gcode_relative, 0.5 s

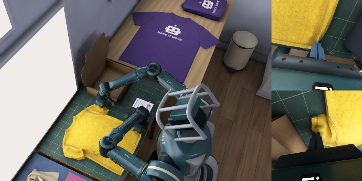R 600 -164 23, 17 0 -99, -4 100 -1, 3. L 305 -117 16, 1 0 -100, 4 -100 0, 2. Base. Camera 12 729 1579, 23 -56 -79, -89 -45 6

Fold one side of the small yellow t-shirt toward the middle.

T1 G91 G1 X-1.1 Y26.5 Z38.8 A1.1 B-1.6 C-0.3 S1.3
T2 G91 G1 X-0.1 Y10.7 Z15.2 A0.0 B0.0 C0.0 S0.5
